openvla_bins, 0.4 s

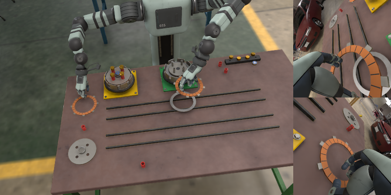R -329 -19 1377, 9 62 78, -16 78 -60, 14, tips 14 21 90, 14 58 91, 5 36 63, -8 34 55. L 210 -64 1220, 16 69 71, 82 -49 29, 81, tips 11 4 105, 20 -90 104, 5 -89 105, -8 -34 55. Base. Camera 1052, -9 -62 -78

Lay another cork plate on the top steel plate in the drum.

128 128 128 128 128 128 43 128 128 128 128 128 128 128 128 128 128 128 128 110 68 164 132 155 162 255 128 128 128 128 128 128 128 128 128 128 128 128 128 128 128
